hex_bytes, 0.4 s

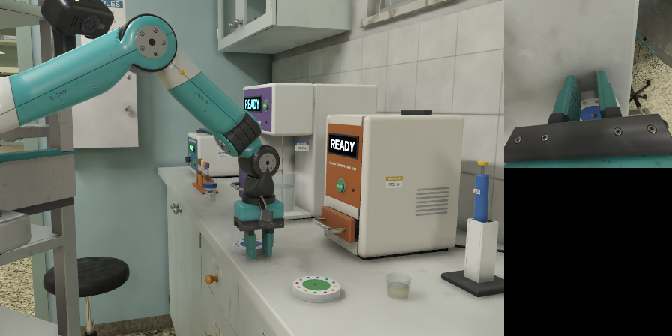R 15 298 894, 0 100 0, -95 0 -30, 24. Camera 318, 0 14 99, 100 0 0

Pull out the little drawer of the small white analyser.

5797FB7FF800800800BDF
